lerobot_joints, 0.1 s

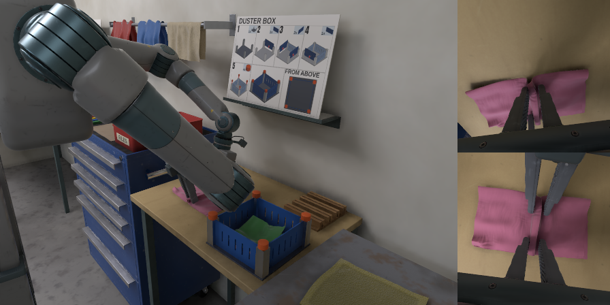R joints 43 8 -84 107 27 -100 87, 453 69 868, 29 1 -96, 4 -100 0, 20. L joints 81 16 -121 83 -77 62 -116, 530 72 867, -29 -2 -96, 4 -100 0, 20. Torso joints 876. Base. Camera -32 -847 1428, 54 77 -36, 82 -57 1
{"right_j1.pos": 43.0, "right_j2.pos": 8.4, "right_j3.pos": -84.5, "right_j4.pos": 107.5, "right_j5.pos": 27.0, "right_j6.pos": -99.8, "right_j7.pos": 87.1, "right_grip.pos": 15, "left_j1.pos": 80.8, "left_j2.pos": 15.6, "left_j3.pos": -121.0, "left_j4.pos": 82.6, "left_j5.pos": -77.2, "left_j6.pos": 61.9, "left_j7.pos": -115.8, "left_grip.pos": 16, "t1.pos": 876.2, "forward.pos": 0.0, "left.pos": 0.0, "turn_left.pos": 0.0}

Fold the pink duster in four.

{"right_j1.pos": 42.8, "right_j2.pos": 8.5, "right_j3.pos": -84.6, "right_j4.pos": 107.0, "right_j5.pos": 26.8, "right_j6.pos": -99.3, "right_j7.pos": 86.9, "right_grip.pos": 15, "left_j1.pos": 80.5, "left_j2.pos": 15.5, "left_j3.pos": -121.0, "left_j4.pos": 82.2, "left_j5.pos": -77.3, "left_j6.pos": 61.8, "left_j7.pos": -116.1, "left_grip.pos": 16, "t1.pos": 876.2, "forward.pos": -0.2, "left.pos": 0.1, "turn_left.pos": 0.0}
